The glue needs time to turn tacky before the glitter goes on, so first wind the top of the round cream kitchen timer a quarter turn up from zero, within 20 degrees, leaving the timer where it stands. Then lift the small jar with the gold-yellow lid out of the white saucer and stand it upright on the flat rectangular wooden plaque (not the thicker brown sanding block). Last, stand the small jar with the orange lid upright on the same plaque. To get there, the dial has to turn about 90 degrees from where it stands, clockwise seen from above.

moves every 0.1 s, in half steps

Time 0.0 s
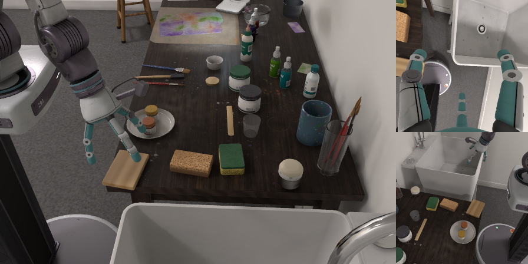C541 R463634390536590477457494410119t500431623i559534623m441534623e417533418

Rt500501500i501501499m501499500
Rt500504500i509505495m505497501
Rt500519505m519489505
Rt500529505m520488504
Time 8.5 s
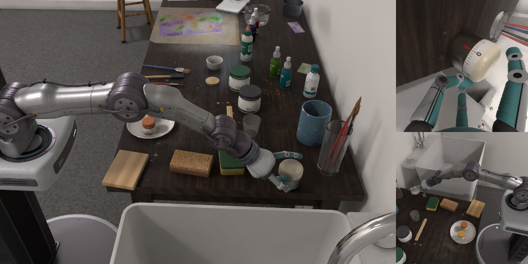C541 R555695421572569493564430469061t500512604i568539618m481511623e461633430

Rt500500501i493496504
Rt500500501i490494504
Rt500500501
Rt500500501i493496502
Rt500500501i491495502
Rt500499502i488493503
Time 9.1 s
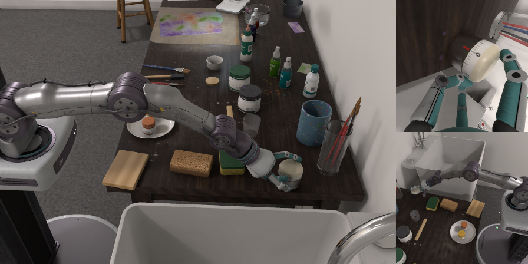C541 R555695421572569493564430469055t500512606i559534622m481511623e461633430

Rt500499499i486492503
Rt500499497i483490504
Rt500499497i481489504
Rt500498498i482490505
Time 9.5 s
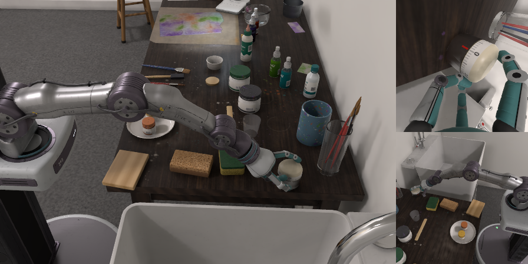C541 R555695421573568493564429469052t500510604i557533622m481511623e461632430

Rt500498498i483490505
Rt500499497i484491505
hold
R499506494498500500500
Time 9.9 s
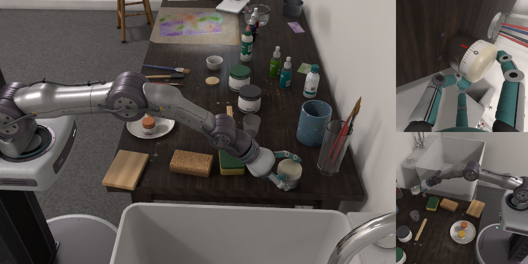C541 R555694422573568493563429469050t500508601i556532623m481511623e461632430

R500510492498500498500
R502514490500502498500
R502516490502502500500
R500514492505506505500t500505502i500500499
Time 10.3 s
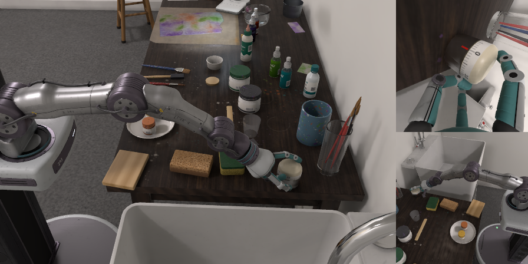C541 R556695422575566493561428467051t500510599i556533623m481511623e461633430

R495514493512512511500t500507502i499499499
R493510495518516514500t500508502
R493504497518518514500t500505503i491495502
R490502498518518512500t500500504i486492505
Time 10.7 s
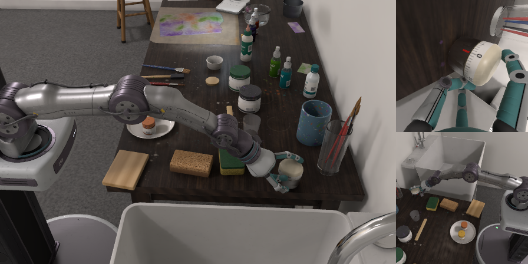C541 R555696423569572494561437452060t500518603i561535620m481511623e462635430

R490502500520520510500t500493506
R492502500520522510500
R492502500518522510500
R491504502519520508500
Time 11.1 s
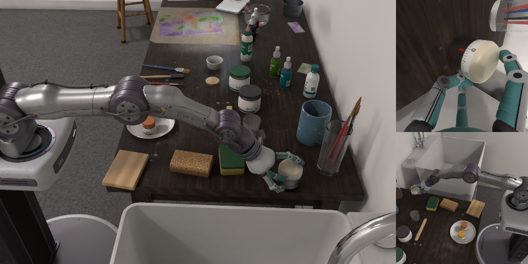C541 R553696424564576495556449435055t500513606i559534621m481511623e462636431

R493502503519522508500
R493502503517520507500
R496502499509512504500
R496504497
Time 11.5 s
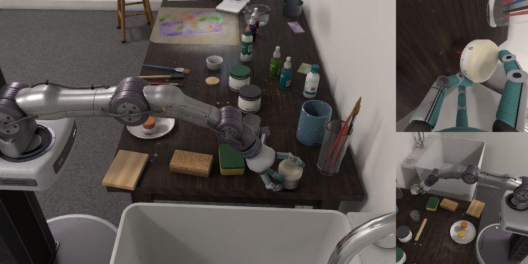C541 R553696425562578495550456425054t500512606i558534622m481511623e462637431

hold
hold
Rt500499498i490494502
Rt500496499i489493502
Rt500494500
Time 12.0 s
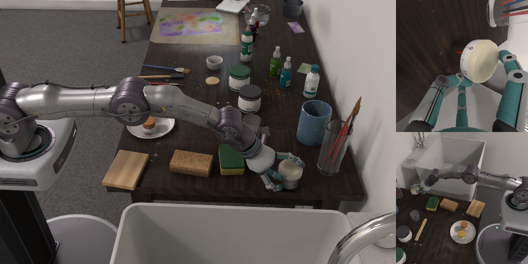C541 R553696425562578495550456425053t500511605i558534621m481511623e462637431

Rt500495500
Rt500498497
Rt500503494
Rt500506495
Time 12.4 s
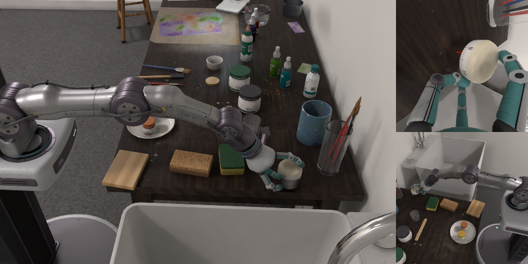C541 R553696425562578495550456425051t500508602i558533621m481511623e462637431

Rt500505501
Rt500502504
Rt500500503
hold
Rt500500498
R494504497502502502500t500499497
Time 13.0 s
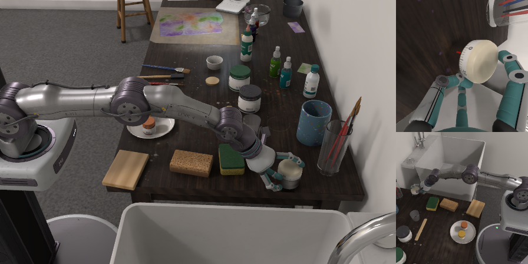C541 R553696425562578495550456425054t500512603i558533621m481511623e462637431

R492504500509512504500t500500497
R489504504519524506500t500500501
R491502504519524506500t500500503
R494502501511514504500t500500503
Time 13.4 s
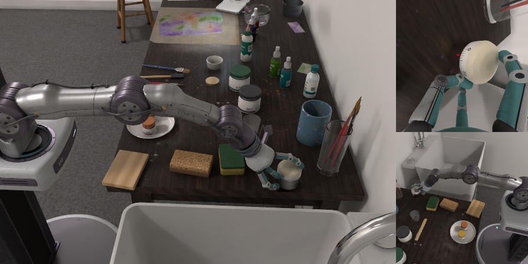C541 R552696426560580496541465416054t500512602i558534621m481511623e462637432

Rt500500502
Rt500500501
R498498498500500500500t500500499
Rt500500497
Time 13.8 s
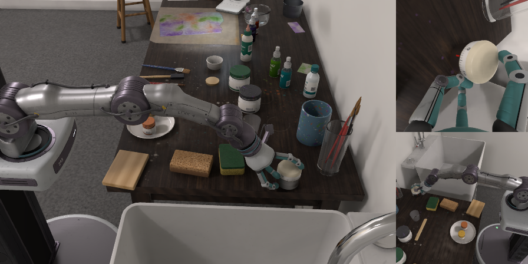C541 R552696426560580496539466414054t500512603i558533621m481511623e462636432

R498500498t500499497
hold
Rt500499501i490494502
R496502499502502502500t500500502
R494506501509510504500t500501502
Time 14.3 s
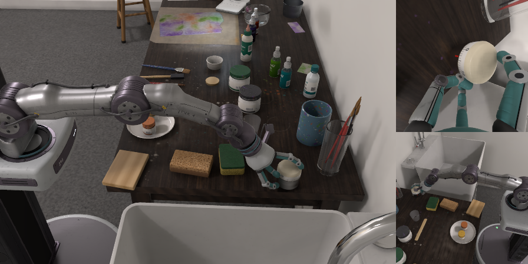C541 R552696426560580496539467414052t500512600i556533621m481511623e462637432

R491508504515520505500t500501500i490494502
R493506507521526506500t500500498
R494504509523530507500t500500499
R494502509524532505500t500500502
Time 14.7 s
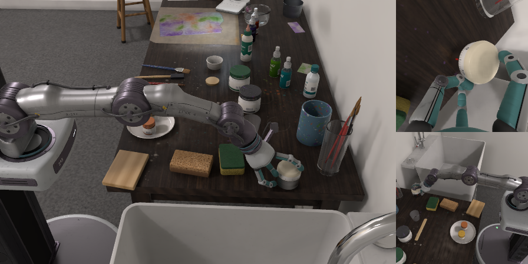C541 R551696428557582497525479405054t500512600i558534620m481511623e462639433

R496502509524532503500t500500504
R498502510524534501500t500500504
R498502512525534499500t500499503
R500502512525532499500t500498501
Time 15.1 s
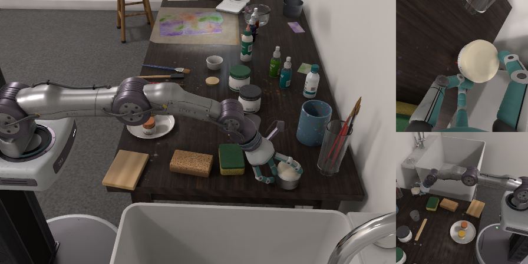C541 R552695430558581498502495400054t500513603i558533620m481511623e462638434

R500502510523528498500t500498499
R499504506515518499500t500498498
Rt500499497
Rt500500501
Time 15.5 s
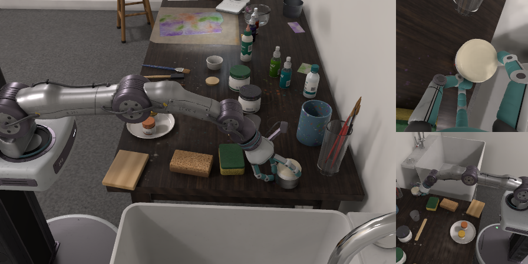C541 R552695431559580498489505401052t500511601i556532620m481511623e462637434

Rt500502501
Rt500504497i501501501
Rt500504494i501500502
Rt500502495i499499503
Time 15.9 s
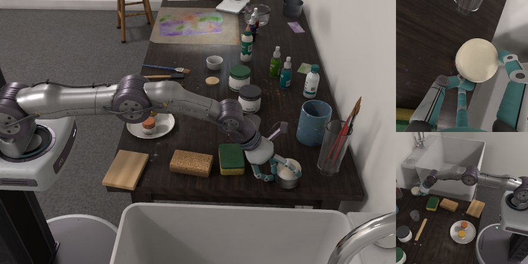C541 R552696432559581498489506401056t500514599i558534621m481511623e462637434

Rt500499502i499499503
Rt500498506
Rt500498506i498499501
Rt500498504i498499499
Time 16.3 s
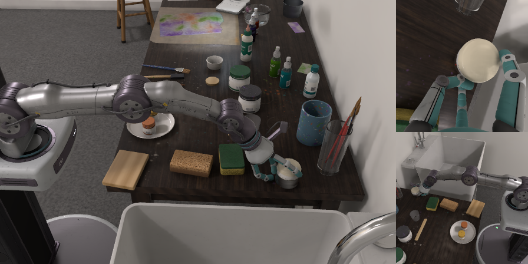C541 R552696432559581498489506401056t500513601i559534622m481511623e462637434

Rt500499503i502501497
Ri504502495
Rt500498500i503502496
Rt500498498i500500499
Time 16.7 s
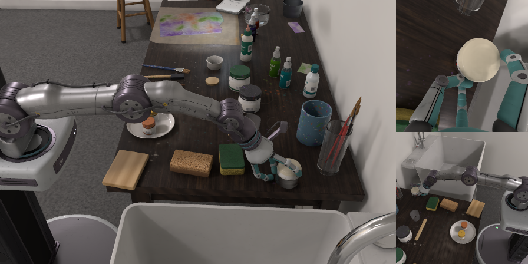C541 R552696432559581498489506401056t500512604i561535619m481511623e462637434

Rt500499497i498499502
Rt500500501i498499503
Rt500501504i497498504
hold
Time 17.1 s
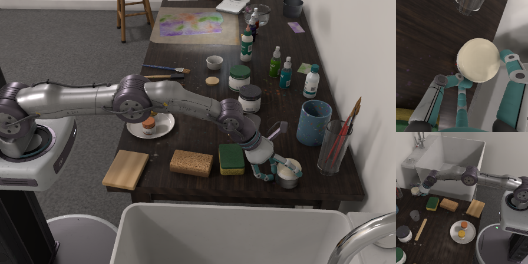C541 R552696432559581498489506401055t500511604i560535621m481511623e462637434

Rt500501499i499500502
Rt500500497i497498503
Rt500499497i494497504
R496498497t500500499i498499502
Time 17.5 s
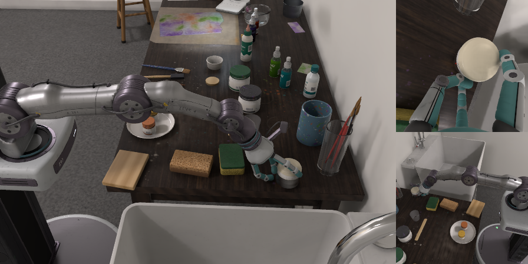C541 R552696432559581498489506401054t500512603i559534623m481511623e462637434

Rt500500501
Ri501501499
R498492502503504493500t500500502i502501499
R493484503509512483500i502501498
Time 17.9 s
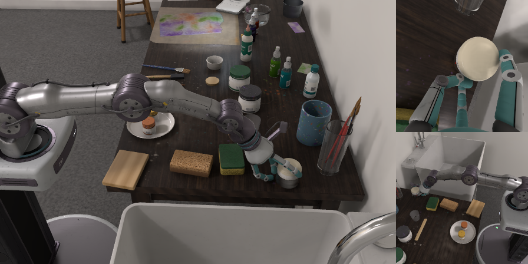C541 R552696432560580498488507401055t500512604i559534623m481511623e462635434

R493478507516518481500
R498478512520520483500t500500501i500500499
R507480518523522488500t500500501i499500500
R511482518524522490500t500500502i499500501
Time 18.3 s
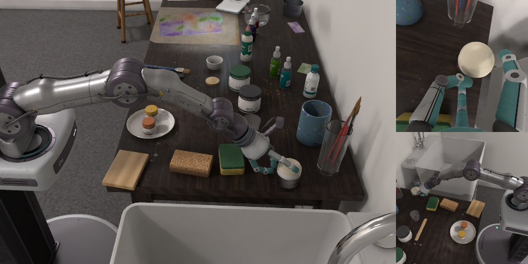C541 R552691435569572499476521405055t500512605i560535622m481511623e460627435

R513484519525522495500
R515486519525522497500t500499502
R517490520527522497500t500499502
R517492518527522495500t500500501
